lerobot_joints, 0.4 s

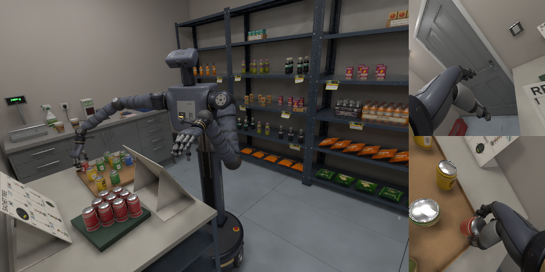R joints 83 85 -119 54 140 -45 -63, 388 -707 73, -17 -3 -98, 97 16 -18, 47, tips 15 16 124, 24 78 125, 6 77 125, -10 40 63, -21 39 57. L joints 22 15 -4 137 7 -86 13, 538 224 328, 57 0 -82, -82 0 -57, 96, tips 15 12 123, 21 -106 124, 4 -106 125, -13 -107 122, -28 -104 102. Torso joints 802. Base. Camera 1188 694 694, -82 -45 -34, -45 89 -9
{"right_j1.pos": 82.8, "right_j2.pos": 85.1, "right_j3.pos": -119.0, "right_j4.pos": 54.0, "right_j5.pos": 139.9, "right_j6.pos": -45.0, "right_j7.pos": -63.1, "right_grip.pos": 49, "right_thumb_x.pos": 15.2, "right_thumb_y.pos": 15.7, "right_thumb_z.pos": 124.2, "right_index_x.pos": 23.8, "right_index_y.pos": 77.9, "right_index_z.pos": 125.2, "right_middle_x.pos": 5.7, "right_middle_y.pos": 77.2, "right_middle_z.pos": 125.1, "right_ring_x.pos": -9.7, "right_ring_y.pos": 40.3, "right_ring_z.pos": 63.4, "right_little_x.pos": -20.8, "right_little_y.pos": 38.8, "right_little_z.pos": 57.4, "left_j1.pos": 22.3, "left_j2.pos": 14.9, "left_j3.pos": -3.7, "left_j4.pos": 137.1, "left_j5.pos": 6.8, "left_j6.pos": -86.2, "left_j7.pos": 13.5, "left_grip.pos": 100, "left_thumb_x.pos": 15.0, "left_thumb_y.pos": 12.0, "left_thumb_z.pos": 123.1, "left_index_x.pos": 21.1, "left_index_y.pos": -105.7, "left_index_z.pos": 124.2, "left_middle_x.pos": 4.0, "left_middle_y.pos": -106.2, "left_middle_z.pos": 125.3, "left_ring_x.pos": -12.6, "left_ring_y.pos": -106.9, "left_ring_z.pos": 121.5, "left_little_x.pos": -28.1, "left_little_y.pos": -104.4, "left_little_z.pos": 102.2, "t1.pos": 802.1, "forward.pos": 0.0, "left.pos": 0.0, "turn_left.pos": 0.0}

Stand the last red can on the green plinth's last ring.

{"right_j1.pos": 86.5, "right_j2.pos": 87.6, "right_j3.pos": -117.1, "right_j4.pos": 57.1, "right_j5.pos": 132.5, "right_j6.pos": -47.2, "right_j7.pos": -58.1, "right_grip.pos": 33, "right_thumb_x.pos": 17.2, "right_thumb_y.pos": 42.3, "right_thumb_z.pos": 118.3, "right_index_x.pos": 21.9, "right_index_y.pos": 63.8, "right_index_z.pos": 123.1, "right_middle_x.pos": 5.8, "right_middle_y.pos": 63.2, "right_middle_z.pos": 122.1, "right_ring_x.pos": -9.6, "right_ring_y.pos": 40.3, "right_ring_z.pos": 58.8, "right_little_x.pos": -20.3, "right_little_y.pos": 39.4, "right_little_z.pos": 54.7, "left_j1.pos": 22.2, "left_j2.pos": 15.0, "left_j3.pos": -3.5, "left_j4.pos": 137.3, "left_j5.pos": 6.9, "left_j6.pos": -86.2, "left_j7.pos": 13.5, "left_grip.pos": 100, "left_thumb_x.pos": 15.0, "left_thumb_y.pos": 12.0, "left_thumb_z.pos": 123.1, "left_index_x.pos": 21.1, "left_index_y.pos": -105.6, "left_index_z.pos": 124.2, "left_middle_x.pos": 4.0, "left_middle_y.pos": -106.2, "left_middle_z.pos": 125.3, "left_ring_x.pos": -12.6, "left_ring_y.pos": -106.9, "left_ring_z.pos": 121.5, "left_little_x.pos": -28.1, "left_little_y.pos": -104.4, "left_little_z.pos": 102.2, "t1.pos": 802.2, "forward.pos": 0.0, "left.pos": 0.0, "turn_left.pos": 0.0}
